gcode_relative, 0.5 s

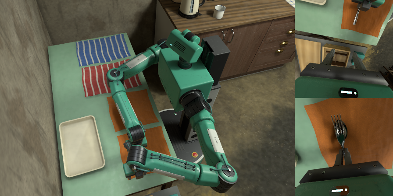R 425 286 838, 1 0 -100, -100 2 -1, 7. L 479 487 1043, 0 -1 -100, -100 0 0, 60. Base. Camera 577 858 2139, -20 -56 -80, -95 31 2

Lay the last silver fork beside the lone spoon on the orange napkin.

T1 G91 G1 X-0.1 Y-0.3 Z-9.6 A0.0 B0.0 C0.0 S21.6
